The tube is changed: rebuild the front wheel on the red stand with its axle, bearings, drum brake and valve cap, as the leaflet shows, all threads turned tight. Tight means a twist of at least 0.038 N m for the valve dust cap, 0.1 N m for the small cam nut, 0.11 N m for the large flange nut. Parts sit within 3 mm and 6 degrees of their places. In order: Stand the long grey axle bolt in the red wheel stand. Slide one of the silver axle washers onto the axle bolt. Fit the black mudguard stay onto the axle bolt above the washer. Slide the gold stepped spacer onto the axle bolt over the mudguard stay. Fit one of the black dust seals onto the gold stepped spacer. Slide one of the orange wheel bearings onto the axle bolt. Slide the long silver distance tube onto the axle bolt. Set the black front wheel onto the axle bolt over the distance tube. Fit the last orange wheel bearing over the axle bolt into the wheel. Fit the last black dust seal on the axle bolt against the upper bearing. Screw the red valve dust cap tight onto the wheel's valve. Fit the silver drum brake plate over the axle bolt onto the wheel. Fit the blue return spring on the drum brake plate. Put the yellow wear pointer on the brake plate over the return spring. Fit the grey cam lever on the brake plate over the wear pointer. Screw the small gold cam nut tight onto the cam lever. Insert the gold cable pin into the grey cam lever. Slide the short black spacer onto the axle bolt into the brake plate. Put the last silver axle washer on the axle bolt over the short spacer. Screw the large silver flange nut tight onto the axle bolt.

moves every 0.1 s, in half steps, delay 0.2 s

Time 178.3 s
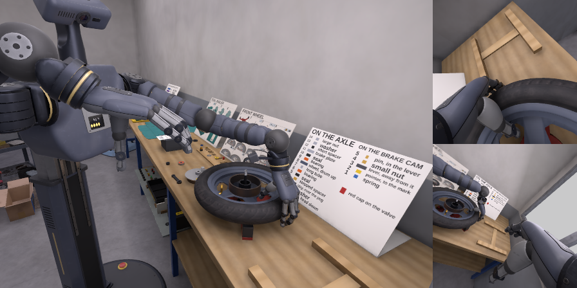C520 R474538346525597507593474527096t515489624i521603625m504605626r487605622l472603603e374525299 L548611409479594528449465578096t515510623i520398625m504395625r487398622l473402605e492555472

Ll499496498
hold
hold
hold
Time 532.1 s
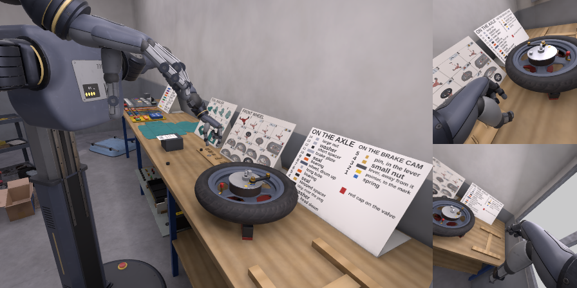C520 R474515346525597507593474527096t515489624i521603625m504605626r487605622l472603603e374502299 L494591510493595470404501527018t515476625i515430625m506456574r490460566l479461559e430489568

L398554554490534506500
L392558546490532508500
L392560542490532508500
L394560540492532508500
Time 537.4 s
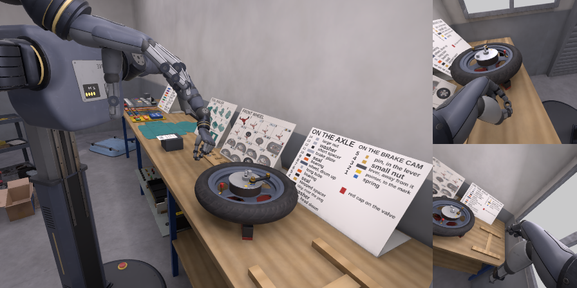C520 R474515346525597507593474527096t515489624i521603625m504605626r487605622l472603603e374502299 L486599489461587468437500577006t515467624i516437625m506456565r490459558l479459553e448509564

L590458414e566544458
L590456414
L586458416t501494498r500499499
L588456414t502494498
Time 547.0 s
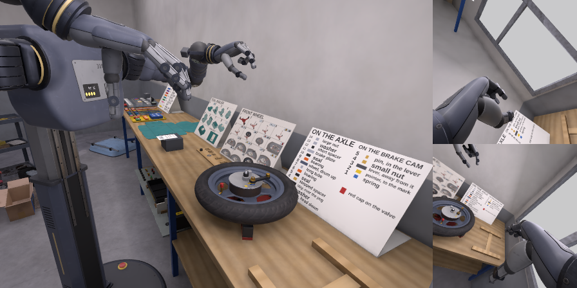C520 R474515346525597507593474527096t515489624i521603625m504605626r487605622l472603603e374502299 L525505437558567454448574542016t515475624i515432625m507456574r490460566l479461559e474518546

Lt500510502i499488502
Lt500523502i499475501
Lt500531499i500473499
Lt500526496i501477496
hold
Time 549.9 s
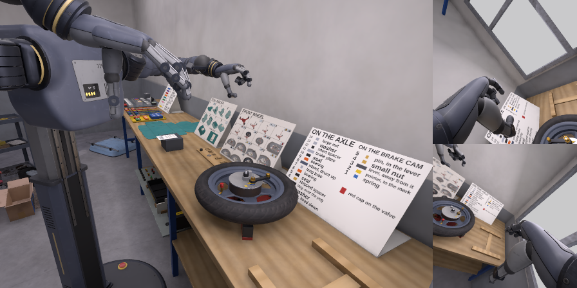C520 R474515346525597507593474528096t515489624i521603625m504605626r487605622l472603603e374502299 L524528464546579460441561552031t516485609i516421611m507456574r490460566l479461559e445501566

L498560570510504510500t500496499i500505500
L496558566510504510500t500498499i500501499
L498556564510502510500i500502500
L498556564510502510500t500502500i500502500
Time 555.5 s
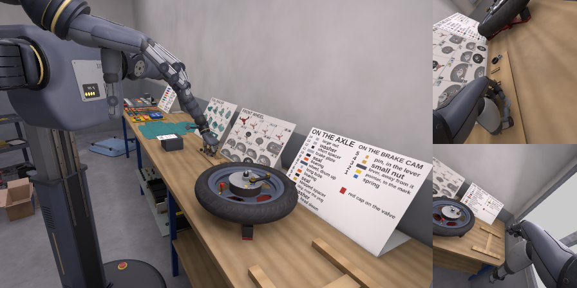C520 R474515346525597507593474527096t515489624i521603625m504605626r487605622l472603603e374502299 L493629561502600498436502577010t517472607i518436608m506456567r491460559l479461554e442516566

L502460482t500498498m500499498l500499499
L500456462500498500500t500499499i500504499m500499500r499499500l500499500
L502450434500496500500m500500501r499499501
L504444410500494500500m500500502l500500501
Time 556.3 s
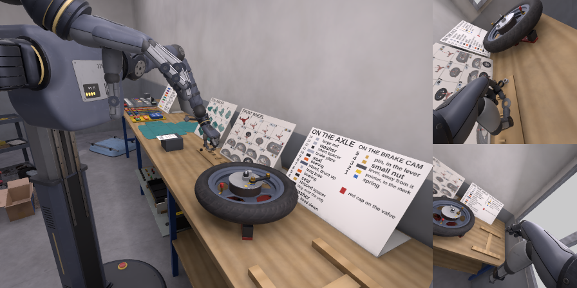C520 R474515346525597507593474527096t515489624i521603625m504605626r487605622l472603603e374502299 L495609535501600499432502573011t517472607i518437608m506456567r490459560l478460554e449489563

L528456386498492500500i501504498r500500499
L536464386498492500500
L544472386500494500500t500499499r500500501
L550478386500494500500
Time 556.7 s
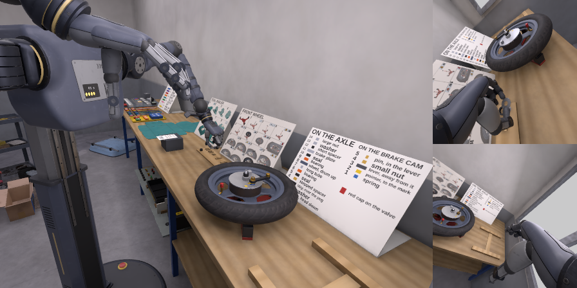C520 R474515346525597507593474528096t515489624i521603625m504605626r487605622l472603603e374502299 L502598507501600498427502569011t517472607i518437608m506456567r490459559l478460554e446491564

L554482388500492500500m500501501l501500501e506640496
L558484390500492498500e518656474
L560486390500494498500e538650448
L558488390500492500500e550632428
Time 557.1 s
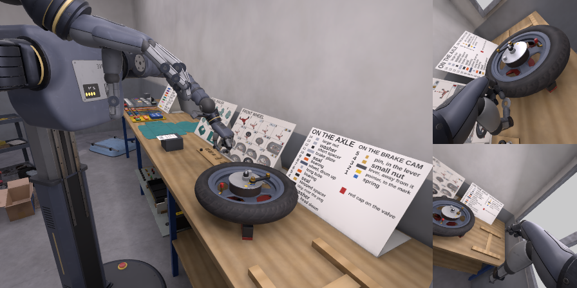C520 R474515346525597507593474528096t515489624i521603625m504605626r487605622l472603603e374502299 L512594485501600498424502565010t517472607i518437608m506456568r490459560l479460555e448520563

L558488388500492500500
L556486388500494498500
L550488398500494498500t500498498
L544488410500494498500m500499499r500500499
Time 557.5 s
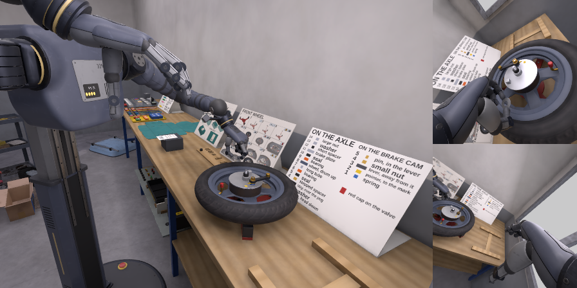C520 R474515346525597507593474527096t515489624i521603625m504605626r487605622l472603603e374502299 L525592461501600498421502561010t517472607i518437608m506457568r490459561l479460555e461545544

L532492434t500497498i501505498l500500499
L522494456500498498500t500498499m500500498r500499498
L510498480500498500500i500504498
Lm501500500r499500500
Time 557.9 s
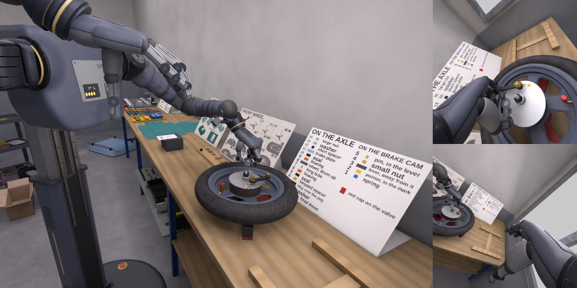C520 R474515346525597507593474527096t515489624i521603625m504605626r487605622l472603603e374502299 L533590445502600498419502559011t517472607i518436608m506456567r490458560l479460554e470552528

L500500500m500500501r500501501
L500500500500500498500m500500502l500500501
hold
hold
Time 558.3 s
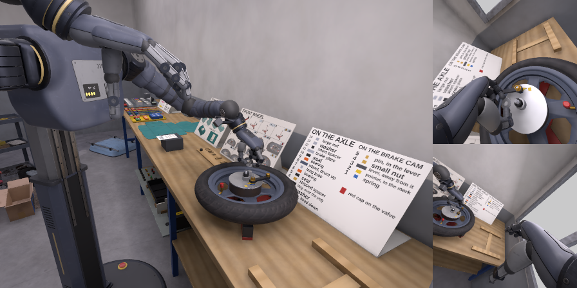C520 R474515346525597507593474527096t515489624i521603625m504605626r487605622l472603603e374502299 L534590445502600498419503559010t517472607i518436608m506456567r490459560l478460554e470552527

L492502490
L484506482
L484506482
L490506488
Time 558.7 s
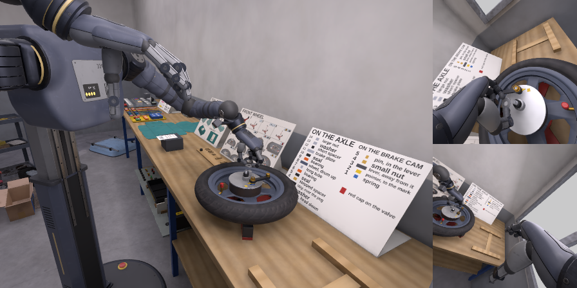C520 R474515346525597507593474527096t515489624i521603625m504605626r487605622l472603603e374502299 L531591442502600498419503559010t517472607i518436608m506456568r490459560l478460555e470553526

L496506494
L498508498
L498510500
L500510500
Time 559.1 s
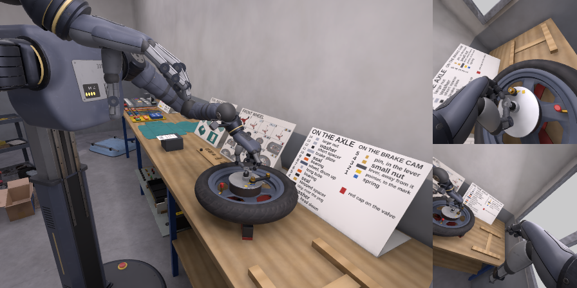C520 R474515346525597507593474527096t515489624i521603625m504605626r487605622l472603603e374502299 L531592441502600498419503559010t517472607i518436608m506456568r490459560l478460555e470554525

L500508500
L500510500
L500510500
L500510500
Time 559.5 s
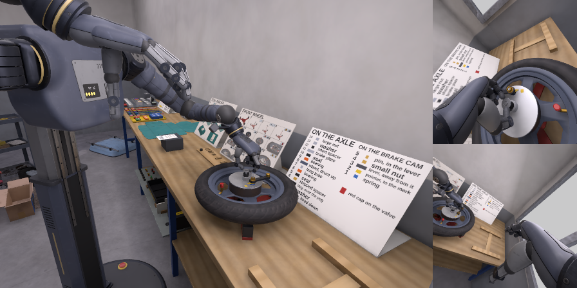C520 R474515346525597507593474527096t515489624i521603625m504605626r487605622l472603603e374502299 L530594441502600498419503559010t517472607i518436608m506456568r490459560l478460555e469555525

hold
hold
L500500500
hold
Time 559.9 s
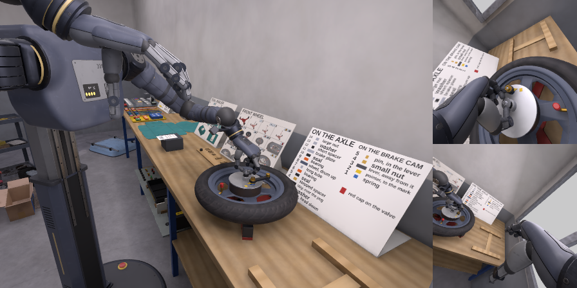C520 R474515346525597507593474527096t515489624i521603625m504605626r487605622l472603603e374502299 L530595441502600498419503559010t517472607i518436608m506456568r490459560l478460555e469555525

Lt499499499i500503499
Li500501500
Lt500501500i500499500
Lt500503500i500498500
Lt500504500i500496500
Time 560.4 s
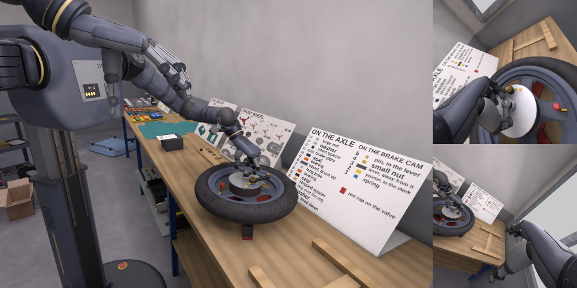C520 R474515346525597507593474527096t515489624i521603625m504605626r487605622l472603603e374502299 L530595441502600498419503559011t517472607i518436608m506456568r490459560l478460555e469555525

Lt500507501i499492500m500500502r500500502l500500502
Lt500504500i499494499m500500504r500501504l501501503
Lm500500505r500501504
Ll501501503
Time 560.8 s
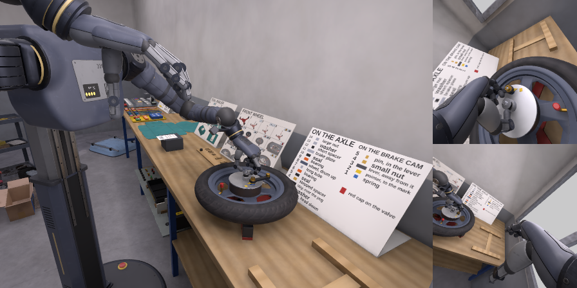C520 R474515346525597507593474527096t515489624i521603625m504605626r487605622l472603603e374502299 L531595441502600498419503559021t517479607i517429608m506456571r490460563l479460557e469555525

Lm500500502r500500502l500500502
Lm500500501
Lr500500501
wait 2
L500484502
L504466506
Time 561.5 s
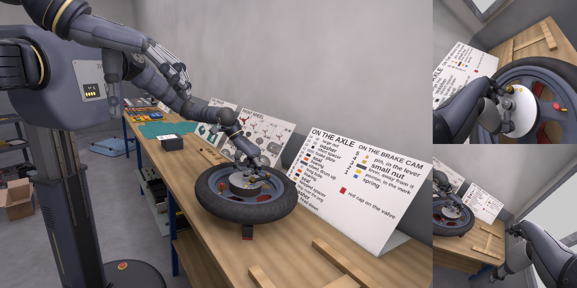C520 R474515346525597507593474527096t515489624i521603625m504605626r487605622l472603603e374502299 L531595441502600498419503559021t517478607i517428608m506456574r490460566l479461559e469555525

L510450514
L516446524
L528454540
L536466548
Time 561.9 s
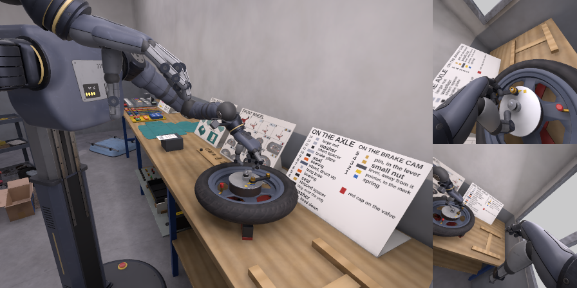C520 R474515346525597507593474527096t515489624i521603625m504605626r487605622l472603603e374502299 L533586444502600498419503559021t517478607i517428608m506456574r490460566l479461559e471551527

L532478542
L522488530
L510494514
hold
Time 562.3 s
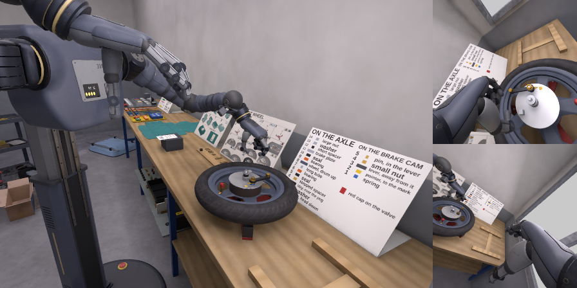C520 R474515346525597507593474527096t515489624i521603625m504605626r487605622l472603603e374502299 L539581453502600498419503559021t517478607i517428608m506456574r490460566l479461559e471547532

hold
hold
hold
Lt500502504i499496506
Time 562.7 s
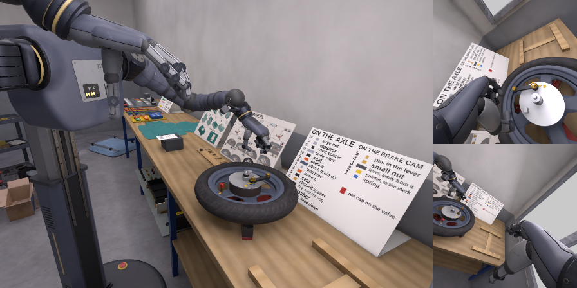C520 R474515346525597507593474527096t515489624i521603625m504605626r487605622l472603603e374502299 L539580453502600498419503559021t517478607i517428608m506456574r490460566l479461559e471547532

Lt501510513i498486515
Lt501522516i498474515
Lt500529511i500473508
Lt499522503i501484501
Lt497511499i501494499
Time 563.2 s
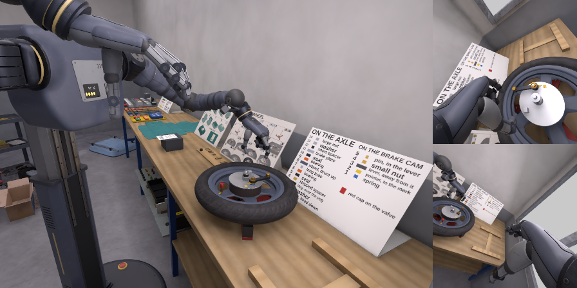C520 R474515346525597507593474527096t515489624i521603625m504605626r487605622l472603603e374502299 L539580453502600498419503559064t518505624i515397624m506456574r490460566l479461559e471547532

Lt498504499
hold
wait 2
L492506522502504500500t500494501i500507501
L484514544502508500500t500488501i500512501
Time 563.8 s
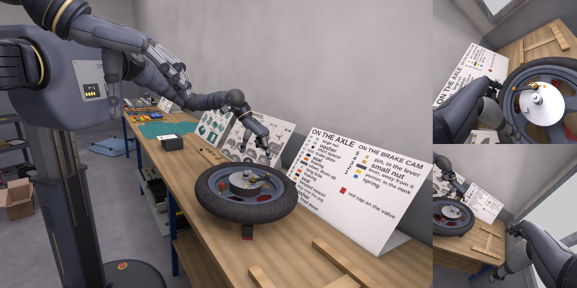C520 R474515346525597507593474527096t515489624i521603625m504605626r487605622l472603603e374502299 L539580453502600498419503559071t515512623i515396624m506456574r490460566l479461559e471547532

L474522570500514500500t500488501i500511500
L466530588500520500500t500487500i500506499
L462534602500522502500t500488500i500508499
L460536608500522502500t500487500i500511500
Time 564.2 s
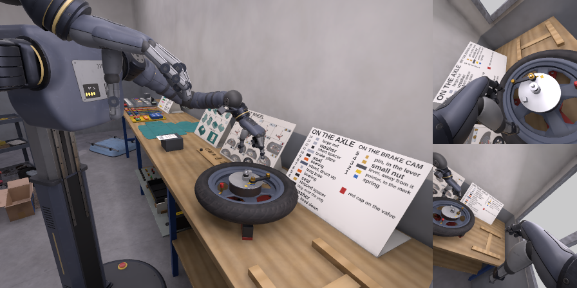C520 R474515346525597507593474527096t515489624i521603625m504605626r487605622l472603603e374502299 L535584465502600499424502565052t516500624i515410626m506456574r490460566l479461559e463541545

L460536610500524502500t500488500i500511500
L460536608502524502500t500489500i500512500
L460536608502524500500t500491500i500511500
L460538610500524500500t500493500i500505500
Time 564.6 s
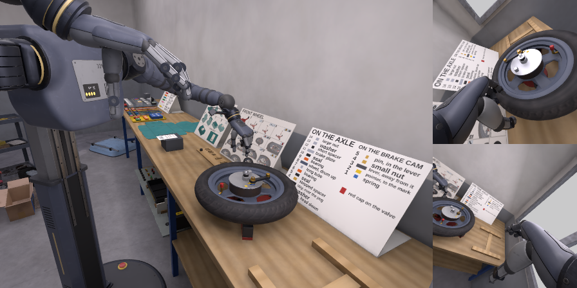C520 R474515346525597507593474528096t515489624i521603625m504605626r487605622l472603603e374502299 L526592488501600499437501577030t515484624i515422626m506456574r490460566l479461559e451526559

L462546606500522502500t500498500i500504500
L464554598500520502500i500501500
L472566576500516500500t500497499i500506499m500500499r500500499
L480574552502512500500t500498500i500501500m500500501r500500501e496536496
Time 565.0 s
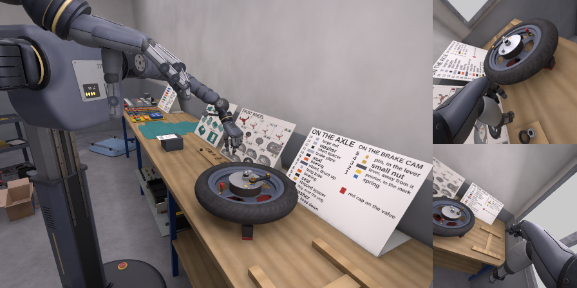C520 R474515346525597507593474527096t515489624i521603625m504605626r487605622l472603603e374502299 L517603514501600500452500588019t515477624i515430626m506456574r490460566l479461559e446514564

L486564528t500496499i500504499m499500500r499500500
L494544512500504500500t499500500i500498500m500500501r500500501
L496524504
Lt500501501
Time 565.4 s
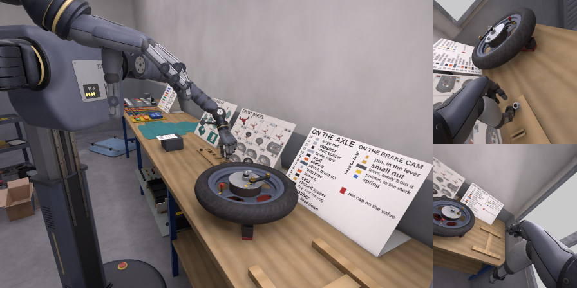C520 R474515346525597507593474527096t515489624i521603625m504605626r487605622l472603603e374502299 L514615522501600500457500590014t515474624i516433625m506456574r490460566l479461559e445522563

hold
hold
L502514492
L504528484500498502500
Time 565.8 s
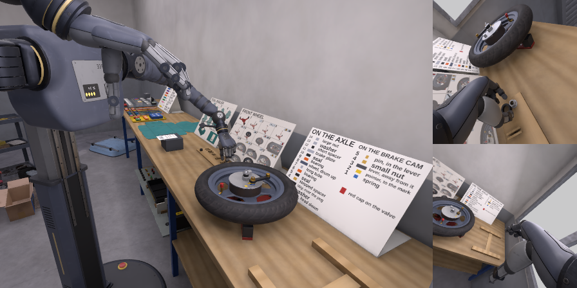C520 R474515346525597507593474527096t515489624i521603625m504605626r487605622l472603603e374502299 L514618522501600500458500591016t515475625i516431625m506456574r490460566l479461559e445522563

L504530488
L502526496
L500516500
L498506498
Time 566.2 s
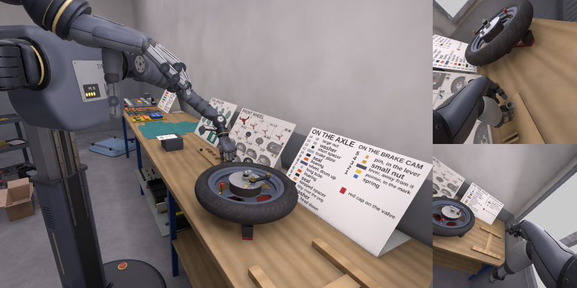C520 R474515346525597507593474527096t515489624i521603625m504605626r487605622l472603603e374502299 L514623520500600500457500590016t515475625i516431625m506456574r490460566l479461559e445529561

hold
hold
Lt500494499i500503500
hold
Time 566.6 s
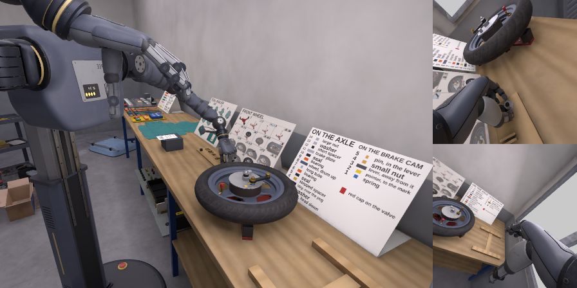C520 R474515346525597507593474527096t515489624i521603625m504605626r487605622l472603603e374502299 L514624520500600500457500590016t515475625i516431625m506456574r490460566l479461559e445530561

Lt500494500i500504500
Li500504500
Lt500497500i500504500
Lt500496500i500504500
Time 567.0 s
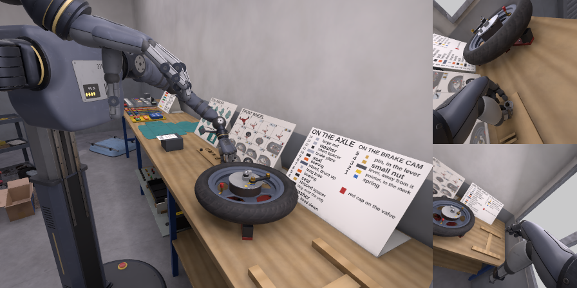C520 R474515346525597507593474527096t515489624i521603625m504605626r487605622l472603603e374502299 L514624520500600500457500590008t515469624i516435625m506456574r490460566l479461559e445530561

Lt500496500i500504500
Lt500499500i500501500
Lt500495498i500505498m500500499r500500499l500500499
Lt501492497i501508497m500500497r500500497l500500497
Ll501500497
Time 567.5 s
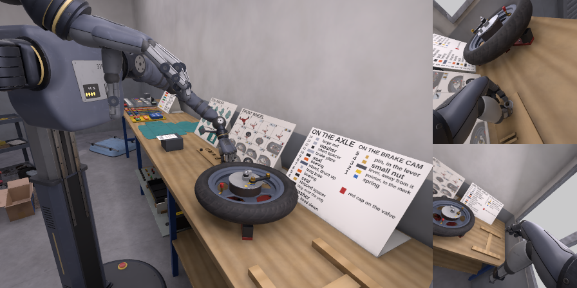C520 R474515346525597507593474527096t515489624i521603625m504605626r487605622l472603603e374502299 L514624520500600500457500590005t515467625i516438626m506456574r490460566l479461559e445530561

Lt500491498i501508498m500500497r500500497
Lm500500497r500500497l501499498
Lm500500497r500500497l500500498
Lm500500497r500500497l500500498
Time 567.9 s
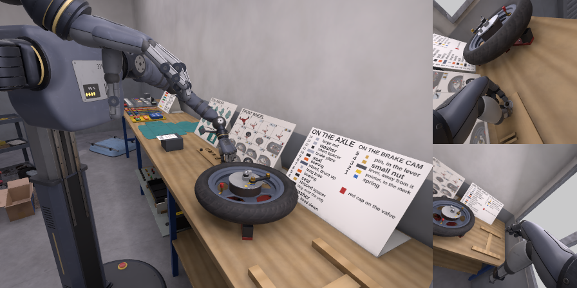C520 R474515346525597507593474527096t515489624i521603625m504605626r487605622l472603603e374502299 L514624520500600500457500590004t515466624i515439625m507456571r490460563l479460556e445530561

L500496500m500500497r500500497l500500498
L500484500
L500472500m500500497r500499498l500499498
L500460500
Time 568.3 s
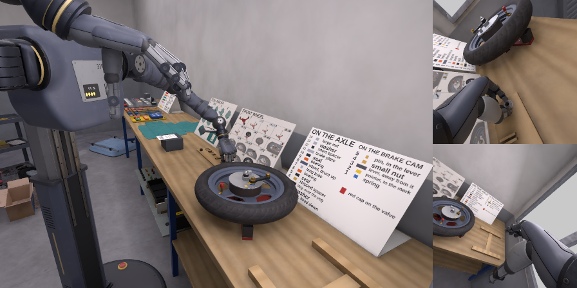C520 R474515346525597507593474527096t515489624i521603625m504605626r487605622l472603603e374502299 L514623520500600500457500590004t515466624i515438625m507456567r491460559l479460553e445528561

L500454500m500500497r499499498
L500458500
L500464500m500499498r499499499l500499499
L500478500
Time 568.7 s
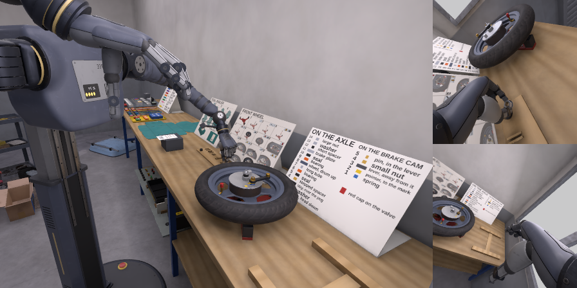C520 R474515346525597507593474527096t515489624i521603625m504605626r487605622l472603603e374502299 L514615520500600500457500590004t515466624i515438625m507456564r490459557l479459552e445520564

hold
Lt501492498r500498499
hold
hold
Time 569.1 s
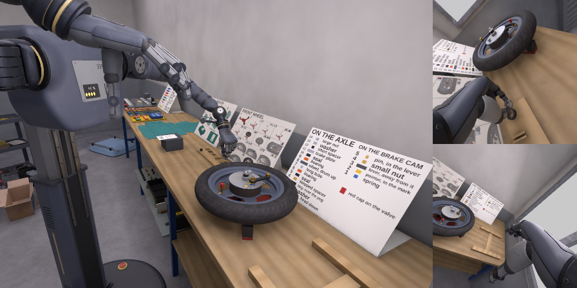C520 R474515346525597507593474527096t515489624i521603625m504605626r487605622l472603603e374502299 L514611520500600500457500590004t515466624i515438625m507455562r490457556l478458551e446518564

L500498496
L502494486500500502500
L506490474500498506500
L510484464500496508500
L514476452500494508500
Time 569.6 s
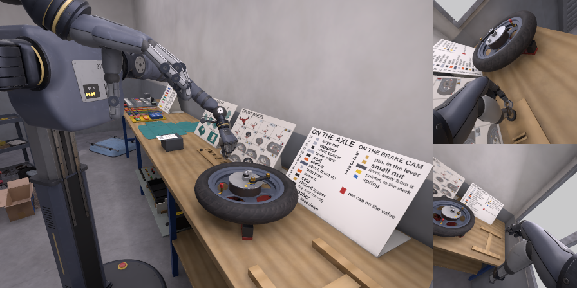C520 R474515346525597507593474527096t515489624i521603625m504605626r487605622l472603603e374502299 L514610518499600500457499590004t515466625i515438625m507455562r490457556l478458551e446519564

L520468440500492510500
L526462434500488514500
L532452428500486516500
L536444428498482516500
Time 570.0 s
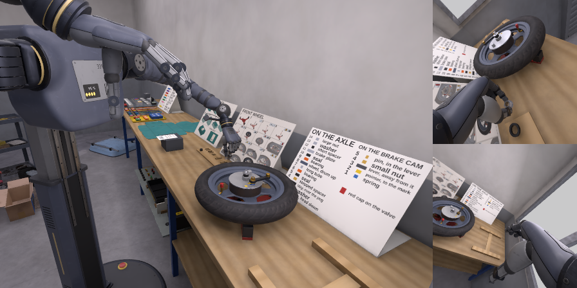C520 R474515346525597507593474527096t515489624i521603625m504605626r487605622l472603603e374502299 L518603505489599500451495587004t515466625i515438625m507455562r490457556l478458551e450524561

L540442434498480516500
L538442444498480514500
L532450456498480512500
L524464470498486508500
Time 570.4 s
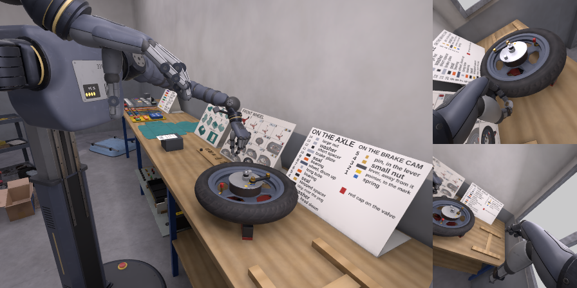C520 R474515346525597507593474527096t515489624i521603625m504605626r487605622l472603603e374502299 L525593492479598497442490581004t515466625i515438625m507455562r490457556l478458551e458530554

L512480484498492504500
hold
L500498500
hold
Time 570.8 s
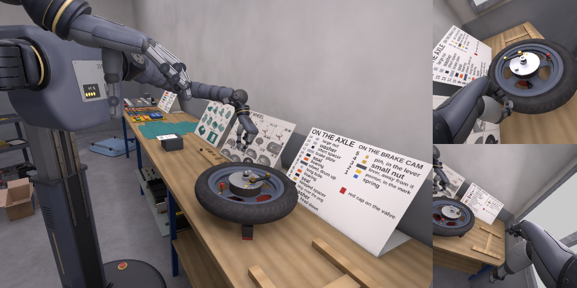C520 R474515346525597507593474527096t515489624i521603625m504605626r487605622l472603603e374502299 L530586486474596494435488575004t515466625i515438625m507455562r490457556l478458551e461532551

hold
hold
L500502498500498500500
L500502494500496500500
L498502488502492498500
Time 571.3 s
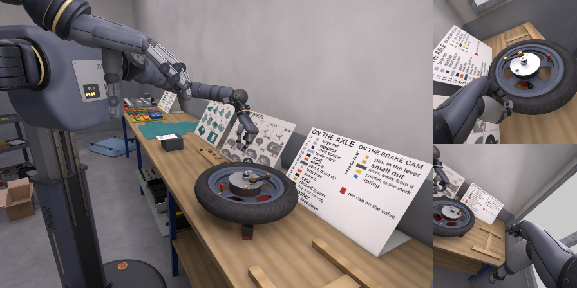C520 R474515346525597507593474527096t515489624i521603625m504605626r487605622l472603603e374502299 L530586486475596493434488575004t515466625i515438625m507455562r490457556l478458551e461532551

L498504482502486496500
L500504480502482496500
L502502476502480494500
L504502474502476494500
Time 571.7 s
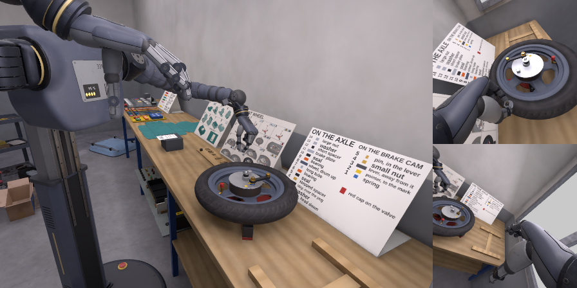C520 R474515346525597507593474527096t515489624i521603625m504605626r487605622l472603603e374502299 L530587482477597492427488568004t515466625i515438625m507455562r490457556l478458551e461532551

L506500474502474494500e506500496
L508498472502472494500e510498494
L510494472502468494500e512500490
L512492470504466496500e518502484
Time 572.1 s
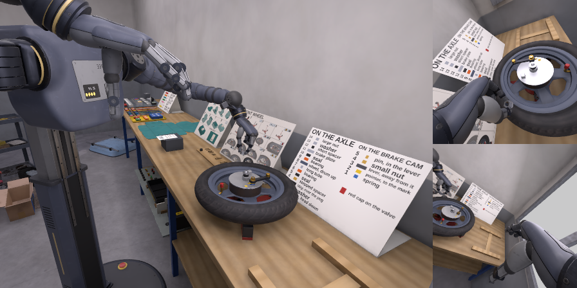C520 R474515346525597507593474527096t515489624i521603625m504605626r487605622l472603603e374502299 L531587476483598490415491552004t515466625i515438625m507455562r490457556l478458551e462532550

L516488470504462496500e524502480
L520484470506458494500e530502474
L524478470506454494500e538502464
L530472468506450496500e548498454
